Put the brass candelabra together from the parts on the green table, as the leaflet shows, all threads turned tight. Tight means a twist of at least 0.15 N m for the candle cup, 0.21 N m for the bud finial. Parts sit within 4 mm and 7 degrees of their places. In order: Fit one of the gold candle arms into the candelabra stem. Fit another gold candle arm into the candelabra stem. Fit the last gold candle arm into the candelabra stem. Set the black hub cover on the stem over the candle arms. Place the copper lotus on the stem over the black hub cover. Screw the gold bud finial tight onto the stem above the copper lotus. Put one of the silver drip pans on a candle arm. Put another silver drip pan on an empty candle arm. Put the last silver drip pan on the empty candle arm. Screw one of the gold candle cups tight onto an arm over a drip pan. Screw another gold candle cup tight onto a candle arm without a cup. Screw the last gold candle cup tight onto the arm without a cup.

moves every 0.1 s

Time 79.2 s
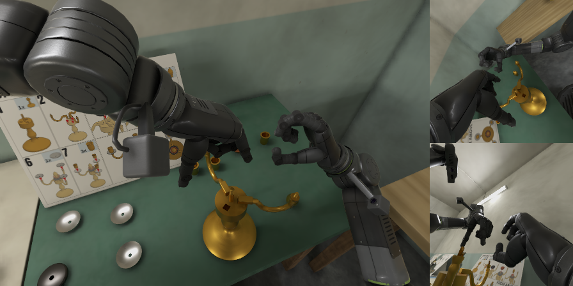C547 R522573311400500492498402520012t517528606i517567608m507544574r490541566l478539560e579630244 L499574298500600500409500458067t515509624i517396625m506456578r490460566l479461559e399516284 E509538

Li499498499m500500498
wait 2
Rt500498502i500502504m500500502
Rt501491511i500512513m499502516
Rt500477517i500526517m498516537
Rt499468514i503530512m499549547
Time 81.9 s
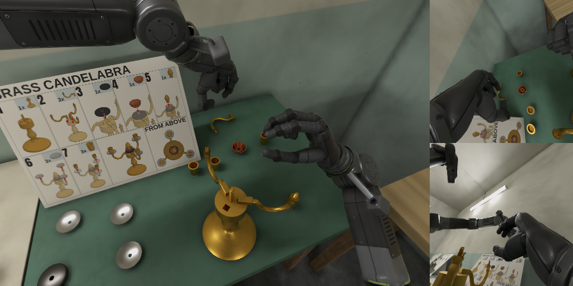C547 R522573311400500492498402520027t515525624i524568625m506568625r490541566l478539560e579630244 L499577346499600500431499427016t517476606i517433608m506456574r490460566l479461559e412519295 E509538

Rt500498500i500499500 L501534545501487499500t500497498i501506497m500500498r500500499l500500499
Rt500504499i500497499m500496499r500500499l501501499 L501539542501487500500t500499500i500502500m501500500r500500501l500500501
Rt500501500i500499500m500499500l501500500 L502542541501486500500t500499500i500502500m500500501r500500501l500500501
Rt500503500i500498500m500499500 L502543541501486500500t501493498i501506498m500500499r500500498l500499499e529521518
Rt501508498i500496499m500497499r500500498l500500498 L501543540501486500500t500499500i500501500m499500500r500500499l501500500
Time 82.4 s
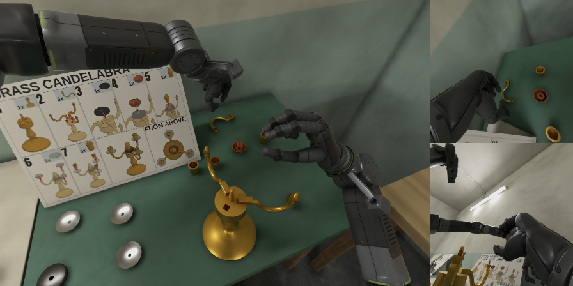C547 R522573311400500492498402520023t515527624i524565625m506565625r490541566l479539560e579630244 L500596367500600499449499414010t517472605i518437607m506457574r490460566l478461560e424528304 E509538

Rt500500501i500501500m500501500r500499500l499500500 L501542539501487500500t500500501i500498501r500501500
Rt500498501r500500501l500500501 L501535533501489500500i499496502m500500501r500500501l500500501
Rl500500501 L501527525501491499500
L501521520501493499500
L500521519501493500500
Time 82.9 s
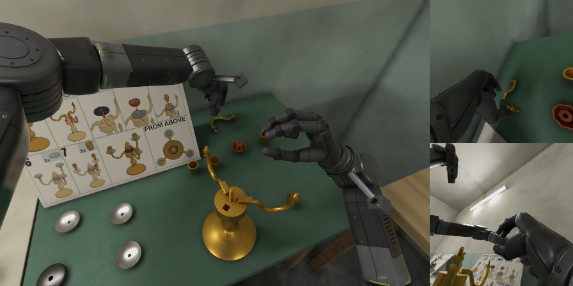C548 R522573311400500492498402520024t515527625i524566625m506566625r490540566l479539560e579630244 L500613383500600500466500406011t517472606i517435608m506457574r490460566l478461560e435539310 E509538

L501519518501494500500e519517504
R500499499 L501516516500495500500
L501513514500496500500
L500514513500495500500e512524503
L499513512501495500500
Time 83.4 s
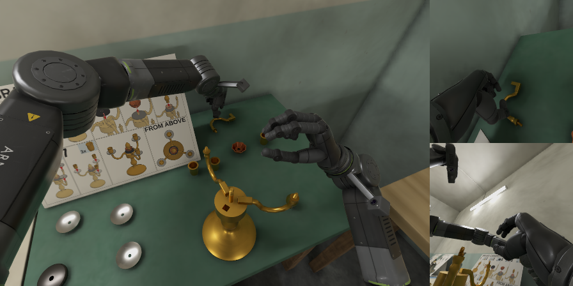C547 R522573311400500492498402520024t515527625i524566625m506566625r490540566l479539560e578630244 L500622392500600500474500403011t517472606i517435608m506457574r490460566l478461560e443549312 E509538

L499511510501496500500
L500505506
L500501501
hold
hold
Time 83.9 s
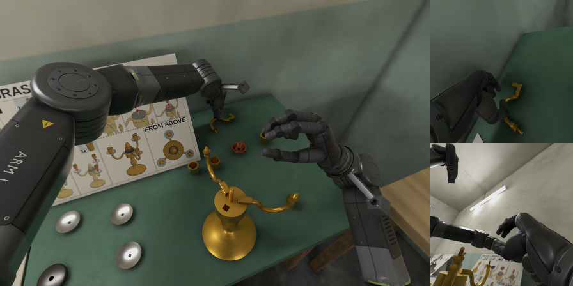C547 R522573311400500492498402520024t515527625i524566625m506566625r490540566l479539560e579630244 L500624394500600500477500403011t517472606i517435608m506457574r490460566l478461560e445553312 E509538

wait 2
L500501499
L500505499e500509500
L500510498e499514500
L499513498
L499513498
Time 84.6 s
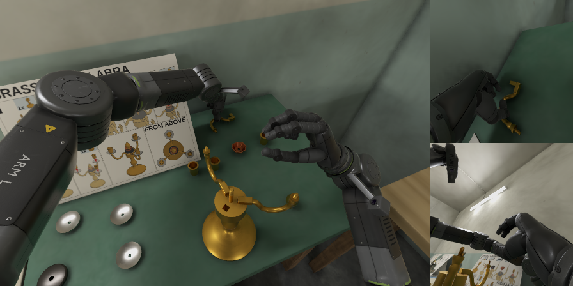C547 R522573311400500492498402520024t515527625i524566625m506566625r490540566l479539560e579630244 L500628394500600500477500403011t517472606i517435608m506457574r490460566l478461560e445557312 E509538

L499512498t500497500i500503500
L500509498t500495500i500505500
L500506499i501505500
L500502499500500500500t500497500i501505500
Li501505500
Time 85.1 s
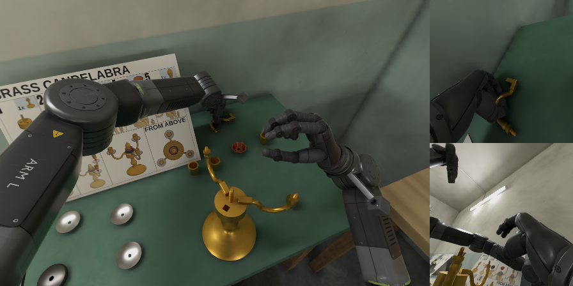C547 R522573311400500492498402520024t515527625i524566625m506566625r490540566l479539560e579630244 L500632394500600500477500403005t517467607i518439608m506457574r490460566l478461560e445559312 E509538

Lt500498500i500505500
Lt500498500i500505500
Lt500501500i500501500
Lt501495496i501506496m500500499r500500499l501500498
Lt502488492i503511492m500500497r500500497
Lt502483490i503515490l501500497
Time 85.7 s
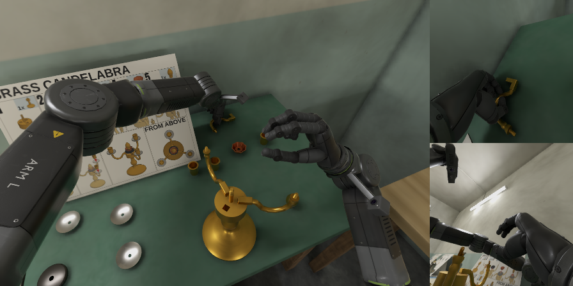C547 R522573311400500492498402520024t515527625i524566625m506566625r490540566l479539560e579630244 L500633393500600500477500403000t518465605i519445606m506457573r490460565l479461558e445559312 E509538

Lt502485492i503513492m500500497r500500497
Lt502485492i503515492m500500497r500500497l501500497
Lm500500497r500500497
Lm500500497r500500497l500500498
Lt501484491m500500497r500499497l500500498
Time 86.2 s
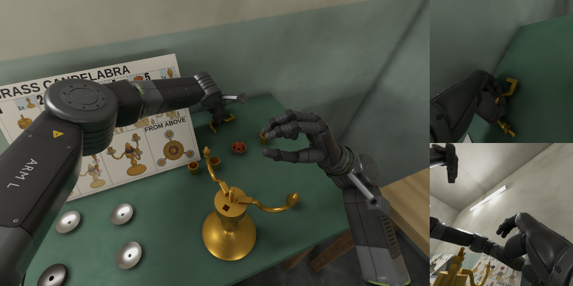C547 R522573311400500492498402520024t515527625i524566625m506566625r490540566l479539560e579630244 L500632393500600500477500403000t518464605i519446607m506457568r490460560l479461555e445559312 E509538

L500498499
L500496499m500500497r500499498l500499498
L500492498
L499486495
L499482492i503515490m500499499r500499499l500499499
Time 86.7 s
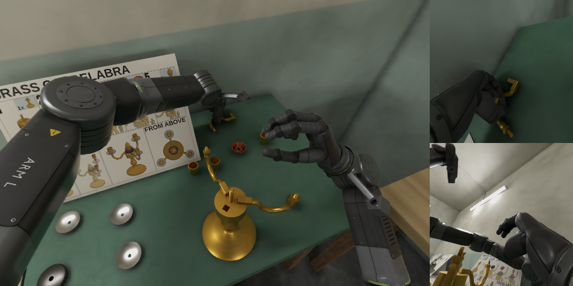C547 R522573311400500492498402520024t515527625i524566625m506566625r490540566l479539560e578630244 L500630393500600500477500403000t517464606i519445607m506457564r490459557l479460552e444558312 E509538

L499482489
L499485488
L499485488m500499499r499499499l500499499
L499485485
L500483480e489481498
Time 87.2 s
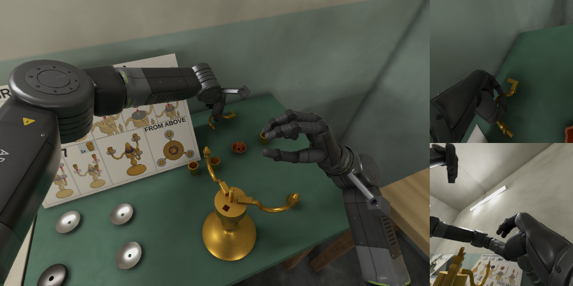C547 R522573311400500492498402520024t515527625i524566625m506566625r490540566l479539560e579630244 L500623388500600500477500403000t517464606i519446607m506455563r490458556l478458551e439551312 E509538

L500484479
L499487483
L499492489499500500500
hold
hold
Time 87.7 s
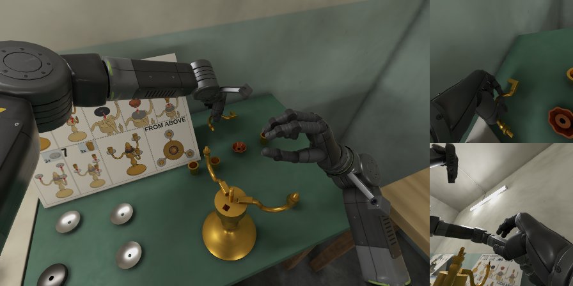C547 R522573311400500492498402520024t515527625i524566625m506566625r490540566l479539560e579630244 L500619381500600500477500403000t517464606i519446607m506455562r490457556l478458551e435545311 E509538

hold
R500498499
R500493498e492496500 L501493498e496508500
R499485498e482490500 L501484498e492513498
R499477497e475482500 L499474499501500500500e492512495
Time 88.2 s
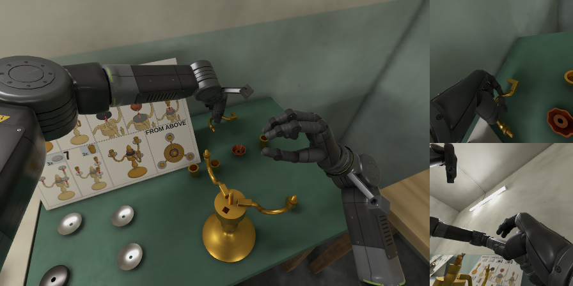C547 R523573312400500492499402520024t515527625i524566625m506566625r490540566l479539560e576632245 L501618382500600500477500403000t517464606i519446607m506455562r490457556l478458551e433550312 E509538

R499472497e475476502 L498469499e495508493
R500470498e479473503 L499468499e499505492
R500473499e484473502 L500473499e503501492
R500475500e487473501 L500476500e505497492
R500478500e489473500 L500478500e506495492
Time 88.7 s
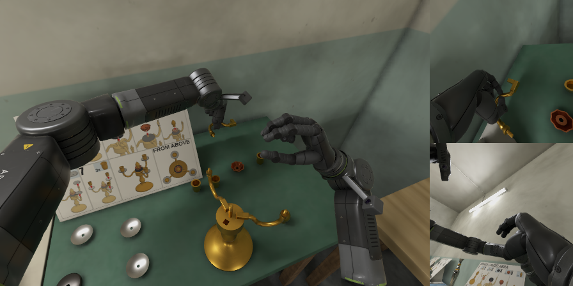C543 R524574320400500492499402520024t515527625i524566625m506566625r490540566l479539560e568634253 L502618390500600500477500403000t517464606i519446607m506455562r490457556l478458551e434565316 E509538

R500477500e489473500 L500477499e506494492
R500478499e489473500 L500478499e507495492
R500477499e489473501 L500478499e508496492
R500480500e489474500 L500481499e510498492
R500486500e489476499 L500487499e511501491
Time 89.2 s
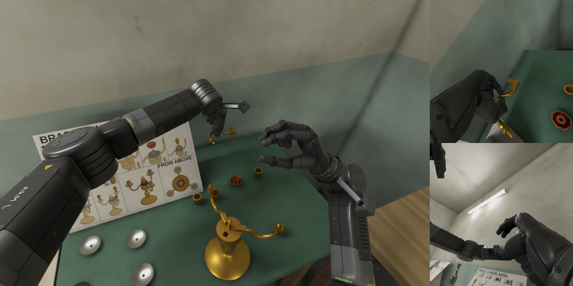C541 R525576326400500492499402520024t515527625i524566625m506566625r490540566l479539560e563634259 L502622396500600500477500403000t517464606i519446607m506455562r490457556l478458551e438576318 E509538

Re490486499 Le510507493
L500499499
R500500500
L500497500500500500500
hold
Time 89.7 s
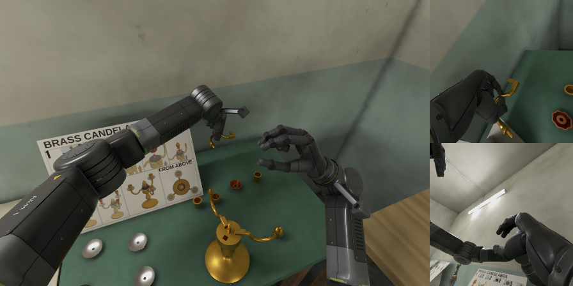C541 R525579327400500492499402521024t515527625i524566625m506566625r490540566l479539560e561633259 L503624397500600500477500403000t517464606i519446607m506455562r490457556l478458551e441580317 E509538

hold
L502494494498499498500
R499498498500500499500 L505492488495498495500
R497500499499501497500 L509487478491497492500
R493502499499502493500e514500497 L512484469486496489500
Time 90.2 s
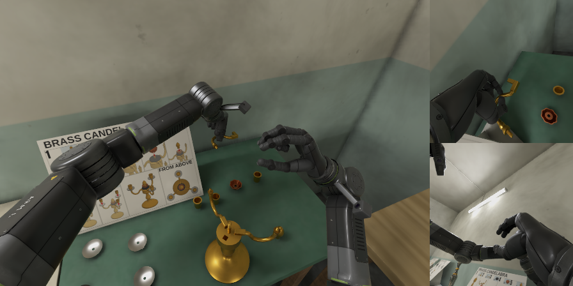C541 R524579327400502493496402521024t515527625i524566625m506566625r490540566l479539560e561633259 L505621391507599492479494402000t517464606i519446607m506455562r490457556l478458551e440580317 E509538

R486505498499505486500e529499495 L515480460482495485500
R479507497498506479500e545495495 L516479454479494482500
R473511497497508473500e550490497 L509483450478493480500
R468513498496509468500 L498489450477493480500
R463515498496510466500 L483498451476493480500
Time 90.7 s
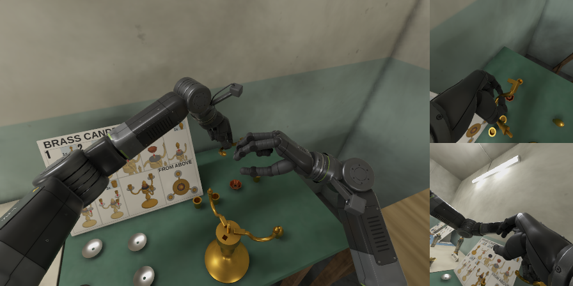C540 R512586327409542503460413528024t515527625i524566625m506566625r490540566l479539560e580630258 L510614368538584462483466407000t517464606i519446608m506455562r490457556l478458551e430585315 E509538

R461515499497510465500 L472504451476493480500t503485491i503515489
R461516499497511465500 L463509451476493480500
R462515499497511465500 L460511450477494480500
R462515499496511465500e492470542 L460512450477494480500
R462516500496511465500 L460513449477493480500
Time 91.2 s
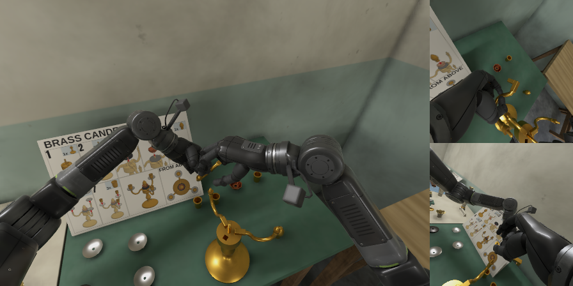C540 R495596327449585511425450542024t515527625i524566625m506566625r490540566l479539560e587617272 L495617344566548443477440423000t517464606i519446607m506455562r490457556l478458551e408601298 E509538

R461516500496511466500e469463549 L460513450476493480500
R462517500497510466500e462459547 L461513450477494481500
R466515500498509469500e457461541 L465512454479495483500
R472513500498508474500 L471510461483495485500e469501454
R481509499499506481500 L480506472487496489500
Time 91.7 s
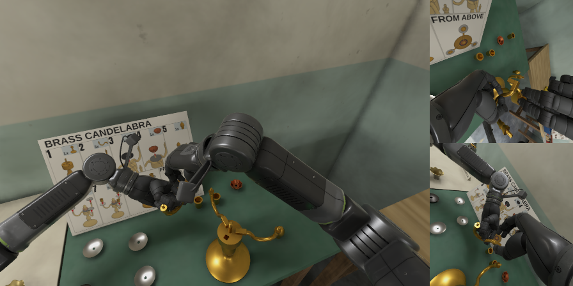C540 R481605327499599510418494556024t515527625i524566625m506566625r490540566l479539560e570599293 L479622323581507441465426443000t517464606i519446607m506455562r490457556l478458551e388607273 E509538

R488505499499504488500 L488503482492498493500
R495502499 L496501491496499497500
hold
R501499499500500500500 L501499499
R501499499 L500499499500501500500
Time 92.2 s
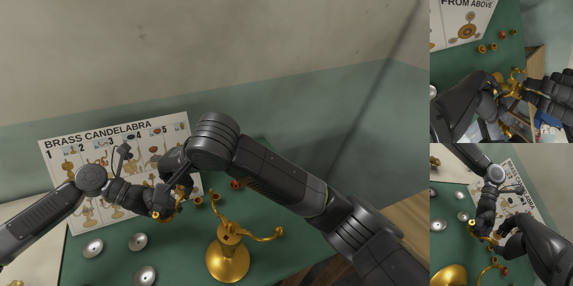C540 R479606327507599510419500558024t515527625i524566625m506566625r490540566l479539560e563595295 L477622320582500442462424446000t518464606i519446607m506455562r490457556l478458551e385606267 E509538

L500499499
hold
hold
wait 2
L502499498
R502499499
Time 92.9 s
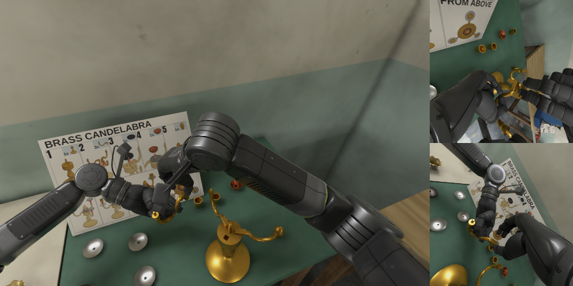C540 R479606327507599510419500558024t515527625i524566625m506566625r490540566l479539560e563595295 L477623319581500442462424447000t518464606i519446607m506455562r490457556l478458551e385607267 E509538

hold
hold
hold
R497500496503502494500
R494502494505503489500e486483509
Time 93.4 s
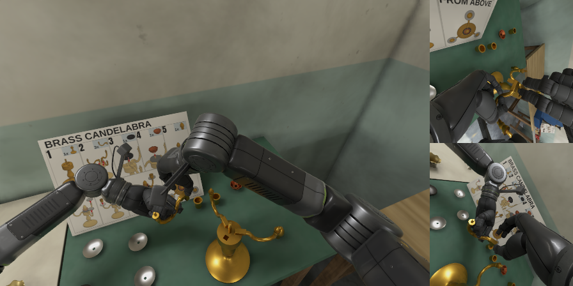C540 R479606327509599510419501559024t515527625i524566625m506566625r490540566l479539560e563595296 L477623319581500442462424447000t518464606i519446607m506455562r490457556l478458551e385607267 E509538

R494505495504502491500e491482509
R499508498e501489505
R503512500
R505513501500500500500t500504499i500498500m500498500
R504512501t500507499i500496500m500496500
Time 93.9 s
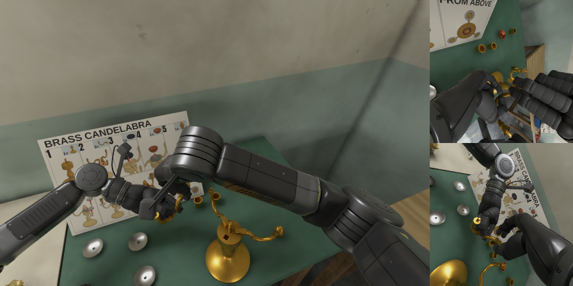C540 R479611327518597514421506561021t515529624i524565625m506565625r490540566l479539560e562591297 L477622319581500442462424447000t518464606i519446607m506455562r490457556l478458551e385607267 E509538

R502509500t500506500i500496500m500496500
R501505499i500496500m500496500
Rt500503500i500496500m500496500
Rt500504500i500496500m500496500
Rt500504500i500495500m500496500
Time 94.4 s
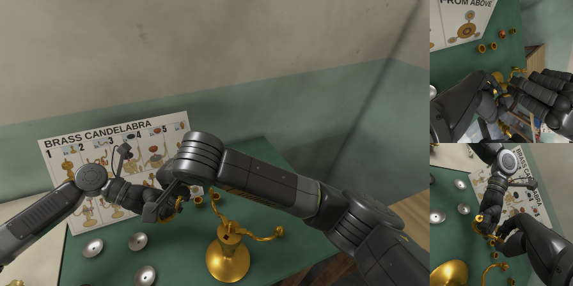C540 R479613327518597514421506561010t515535625i524559626m506559625r490540566l479539560e563593297 L477622319581500442462424447000t518464606i519446607m506455562r490457556l478458551e385607267 E509538

Rt499500500i500499500m501500500
Rt500509497i499496498m500496498r500500499l500500499
Rt502518493i498492497m500493496r500500497l501500497
Rt503524490i498489496m499489495
Rt502522491i498489496r500500497l501501497
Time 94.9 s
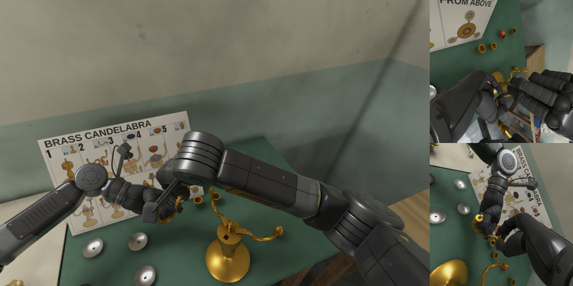C540 R479613327518597513421506561007t516537624i524559625m506559625r490540563l479539557e563593297 L477622319581500442462424447000t518464605i519446607m506455562r490457556l478458551e385607267 E509538

Rt502522491i498488495m499489495r500500497l501500497
Rl500500498 Lt503485492i503515488
Rr500500497l500500498
hold
Rr499500497l500501498 Lt501492497i501508495
L500499500t499500500i500501500
